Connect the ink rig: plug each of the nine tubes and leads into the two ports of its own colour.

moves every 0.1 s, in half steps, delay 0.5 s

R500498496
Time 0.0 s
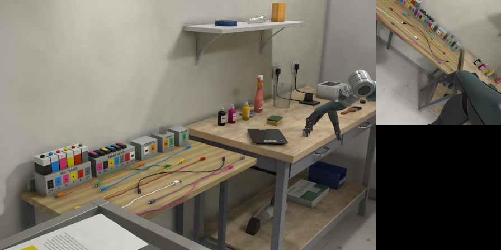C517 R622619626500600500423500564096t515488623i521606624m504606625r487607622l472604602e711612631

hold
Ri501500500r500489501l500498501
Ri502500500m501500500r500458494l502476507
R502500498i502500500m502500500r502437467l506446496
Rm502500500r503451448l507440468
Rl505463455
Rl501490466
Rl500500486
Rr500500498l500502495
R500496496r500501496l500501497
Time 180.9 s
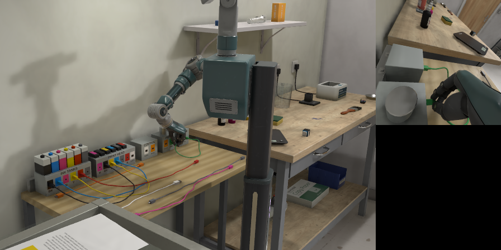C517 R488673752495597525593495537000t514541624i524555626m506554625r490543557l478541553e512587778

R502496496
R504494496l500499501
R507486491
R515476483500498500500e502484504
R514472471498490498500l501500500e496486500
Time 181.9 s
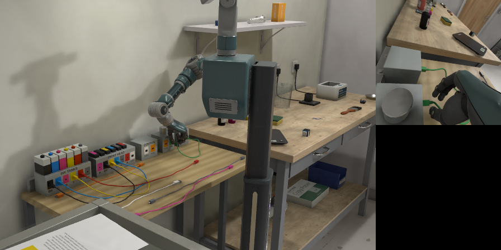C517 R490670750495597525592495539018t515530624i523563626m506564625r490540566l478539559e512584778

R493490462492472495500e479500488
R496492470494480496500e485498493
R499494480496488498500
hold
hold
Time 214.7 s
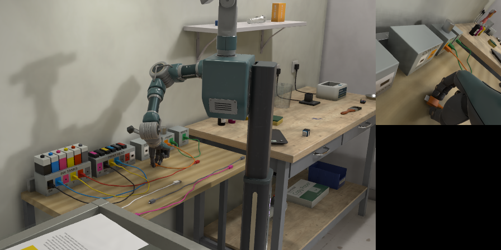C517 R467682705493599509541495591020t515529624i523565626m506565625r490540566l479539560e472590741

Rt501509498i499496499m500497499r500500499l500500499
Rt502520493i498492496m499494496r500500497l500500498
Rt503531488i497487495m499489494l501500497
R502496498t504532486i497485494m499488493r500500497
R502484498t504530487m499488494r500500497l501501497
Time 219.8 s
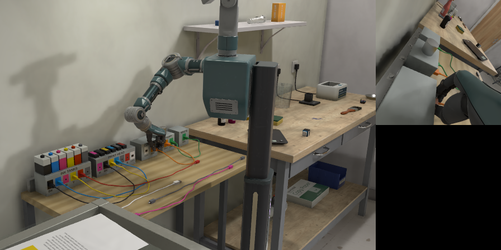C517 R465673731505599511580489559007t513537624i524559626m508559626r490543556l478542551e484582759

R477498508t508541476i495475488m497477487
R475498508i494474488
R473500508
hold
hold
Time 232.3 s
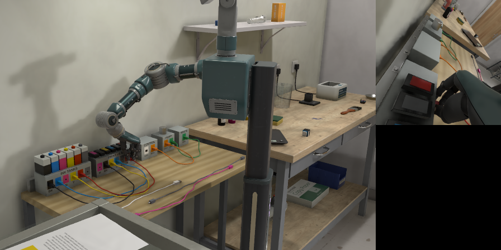C517 R440672699503600506580494560003t511537624i522556626m500554625r489543556l478542551e467588730

hold
R489502515
R491502517
R491502517
hold
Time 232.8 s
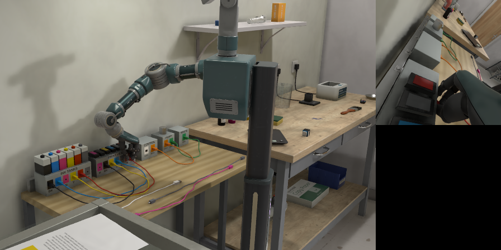C517 R439672699504600506580493560003t511538624i522558627m500555626r489543556l478542551e467588729

hold
hold
R489500515
R489500517
hold
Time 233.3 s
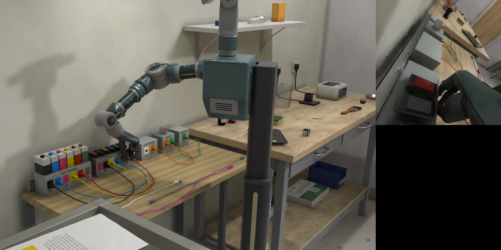C517 R439673700504600506580494560003t509538624i522557626m500556626r489543556l478542551e467588730

hold
hold
R489500515t512539478i496477489m505479487
R485500517t513542476i496475488m505477487
R483500517t513542475m503476486
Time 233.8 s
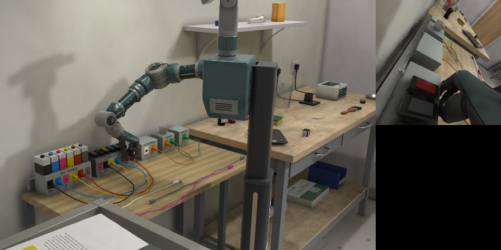C517 R438673701504600506580494560003t508539624i523556626m500557626r489543556l478542551e467588731

R480502522m501475485
R480502522
hold
hold
R492500507
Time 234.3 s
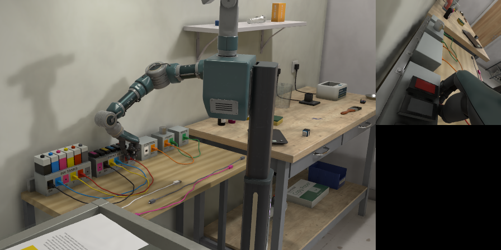C517 R439672701504600505580493560002t509540623i524556626m504558627r489543556l478542551e467588731

R504498496
R506498494
hold
hold
hold
Rt509537479i495477489m499477487r500500501
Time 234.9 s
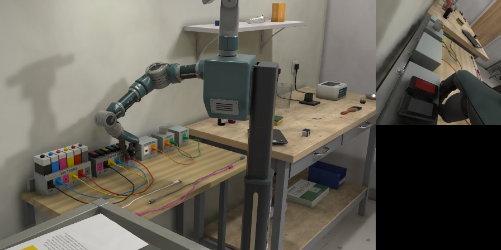C517 R439672701504600506580494559002t510540623i524557626m505558627r489543556l478542551e467588731

Rt506520491i497488495m500488493r500499504l501498503
Rt505499499i499501498m500500497r501498509l501498506
Rt504491501i500506499m501505499r500499506l501498507
Rt504491501i500506499m500505499r500500502
Rt503491501i500505499m500504500r500500502
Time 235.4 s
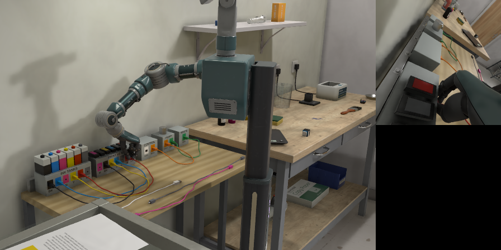C517 R439672701503600506580494559002t511540623i524557626m506558627r489543556l478542551e467588731

Rt500497500i500502500m500502500l500500502
Rm500500501l500500501
R502498498i500499500m500499500r500499501
R504494496t500501500i500499500r500499501
R511484489500502500500
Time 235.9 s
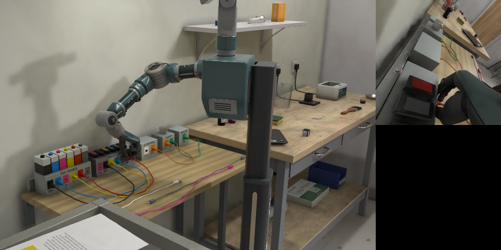C517 R439672700503600507580494560016t515531624i524563625m506563625r490541563l479539558e467588731

R523474480500506500500
R536476467502516500500e500488504
R549484456502532500500e500498502
R560494445502546500500
R566498441502554502500
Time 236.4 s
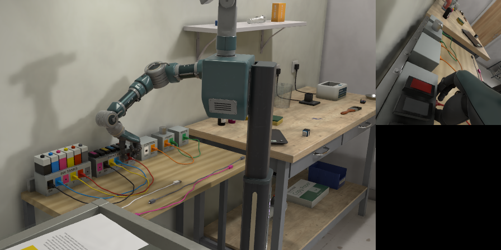C517 R440671700503600506580494559018t515530624i524563625m506563625r490540566l479539560e467587732

R570498439502556502500
R570498441502558500500
R570500439500558500500
R570500439502558500500
R570500439502558500500
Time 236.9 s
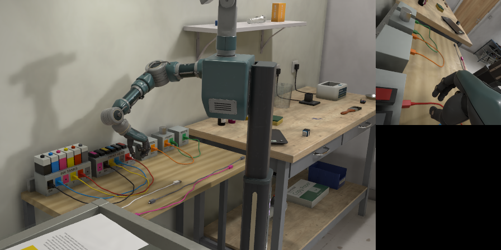C517 R453667688503600507595495531017t515531624i524563625m506563625r490540566l479539560e468587734

R568504439502558500500
R568508439502558498500
R568514439500558498500
R558520448500552500500
R545526461502544500500
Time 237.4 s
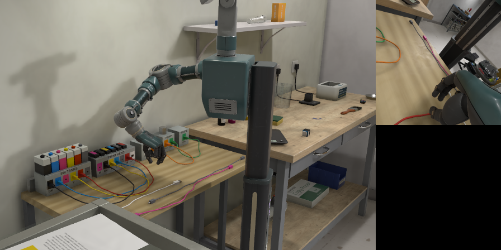C517 R472667672506600508598496479017t515531624i524563625m506563625r490540566l479539560e472592740

R528530474502532500500
R513532487500520500500
R504524496498512500500
hold
hold
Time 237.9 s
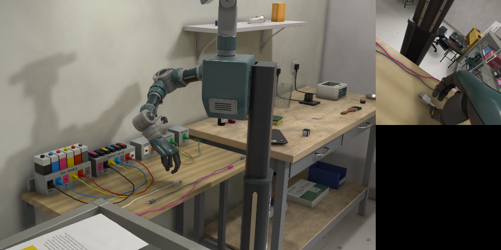C517 R488671659510599506576497435017t515531624i524563625m506563625r490540566l479539560e476598743

hold
R504508500500498500500t500498500i500502500m500502500
R508518503500496500500
R508522503
R502520500
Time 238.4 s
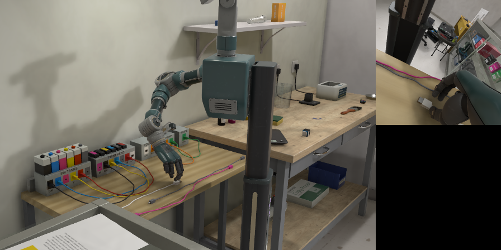C517 R490676657511599505569496428017t515531624i524563625m506563625r490540566l479539560e478601745

R500518498
R502516498
R502510498
hold
hold
Rt500504500i500496500m500495500
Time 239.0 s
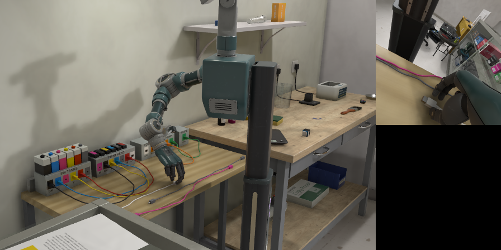C517 R491681658511599505570496429021t515529624i524565625m506565625r490540566l479539560e479604744

hold
Rt500504500i500495500m500495500
Rt500505500i500495500m500495500
Ri500495500m500495500
Rt500506500i500495500m500495500
Rt500507498i499498499m500498499
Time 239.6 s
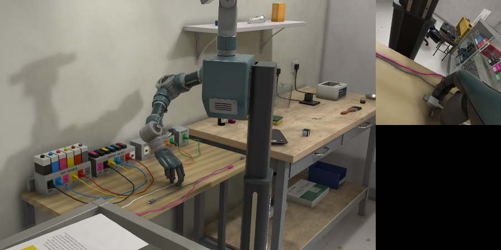C517 R491682658510599505570496429018t515529624i524563625m506562625r490540566l479539560e479604744

Rt501519494i498493497m500494496r500501498l500500498
Rt503529488i497488495m499489494r500500497l501500497
Rt503531487i497486494m499487493r500500497
R504496498i497485494m499487493r500500497l501501497
R504484498m499486493r500500497
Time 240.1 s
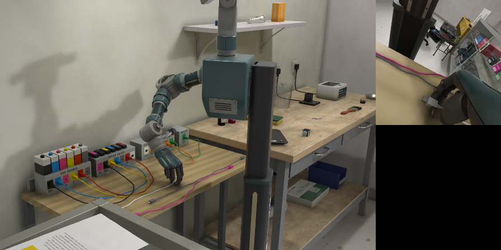C517 R491682658510599505570496429012t515530625i524557626m506556626r490540566l479539560e479604744

R506470506500496500500t504525490i498486495m499487494r500500497l500500498
R517456519500490500500t504520493i499489496m500490495r500500497l500500498
R535452539500480500500t503521493i499488496l500500498e506460532
R553456564500470500500r500501498l500501498
R566470583500460498500t503523491i498487495m500490495r500501498l500501498
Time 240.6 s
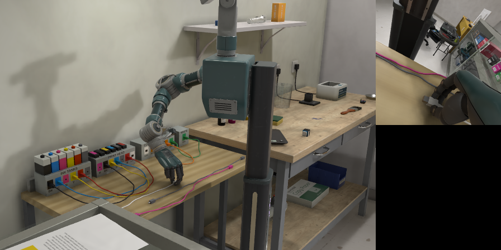C517 R491681658511599505570496429008t514534624i523558625m506557625r490540562l479540556e479604744

R573486593500456498500t503526489i497486494m500488494
R575496597500452498500t504529488i496485494m499486494r499501499l500501499
R575502597500452498500t504530487i496484494m498486493
R565504595502450498500r499501499e533480536
R547504595502444498500m500486492r500502499e522474526
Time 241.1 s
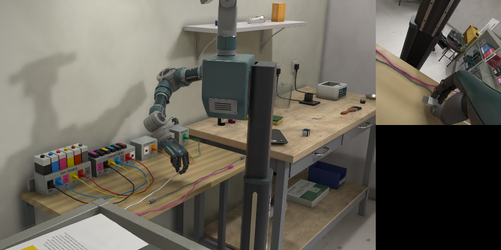C517 R499670669509599506582496442008t514534624i524557626m506556625r490541558l479541552e483594754

R512502581500440498500e505472512
R471500564502440498500e483472491
R429498543502442498500t504531486i495484493m497485492e464472473
R397494524502446498500e451470458
R380494509502450498500
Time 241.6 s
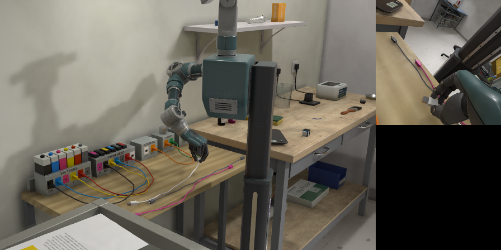C517 R517670696507599509598494483007t514534624i525557626m505555625r490542556l478542551e492589765

R376494505502452500500
R378496507502454500500
R385498513502458500500
R401504517500468500500
R424512524500482502500
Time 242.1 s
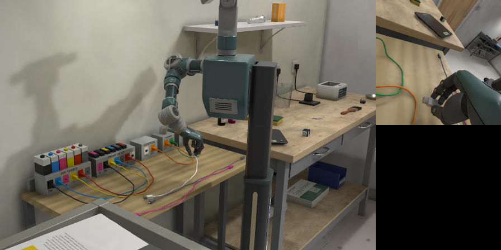C517 R502669709505599511593492535007t513534624i523557626m501554625r490543556l478542551e483581758

R448516524500492502500
R469512520
R485508511
hold
R500500498
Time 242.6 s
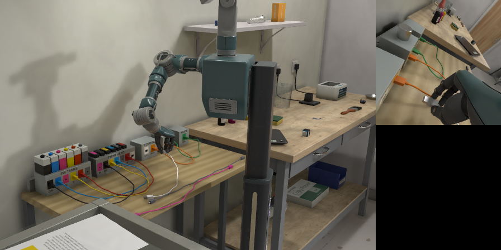C517 R472669713502599512575490565007t513534624i523557626m501554625r490543556l478542551e476578749

hold
hold
R492502507504492502500
R483506515506488504500
R483506515504490502500
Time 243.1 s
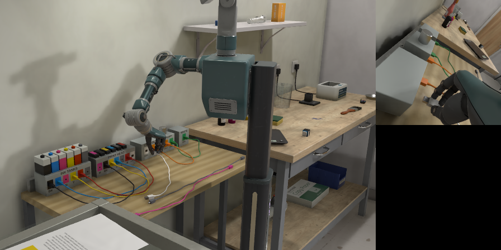C517 R465671717502599513574490566007t513534624i523557626m501554625r490543556l478542551e476579749

R487502511
R490498507
R492498505
R490498505
R486498507
R490498505
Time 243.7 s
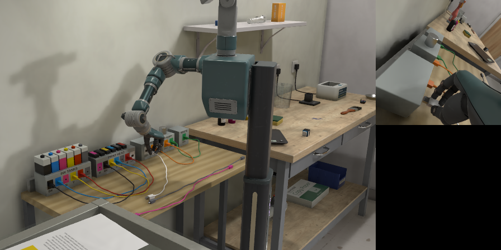C517 R462673720500599515570489571007t513534624i523557626m501554625r490543556l478542551e475578748

hold
hold
R492500503
R490500507
R488500507
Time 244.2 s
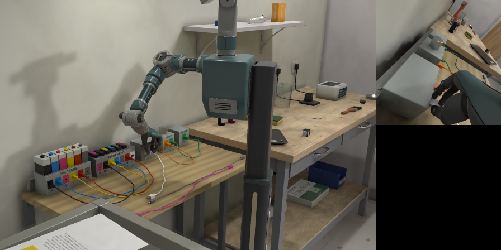C517 R459672722500599515570489571006t513534624i523557626m501553625r490543556l478542551e475578748

R487498509
R485498509
R485500509
R486500507
hold
